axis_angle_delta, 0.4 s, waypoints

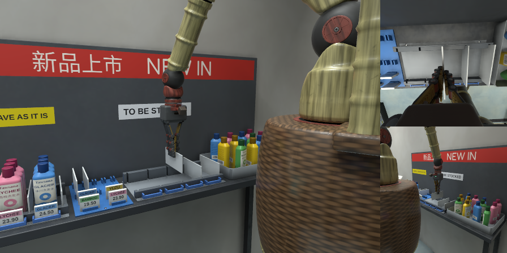R 573 -61 119, 0 0 -100, -42 -91 0, 3. Base. Camera -35 662 368, 58 -80 -16, -81 -59 0

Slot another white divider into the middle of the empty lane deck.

position: 0.0 0.1 -0.7; rotation: -0.93 0.33 -0.14 0.2; gripper: 0.0
base: 0.0 0.0 0.0
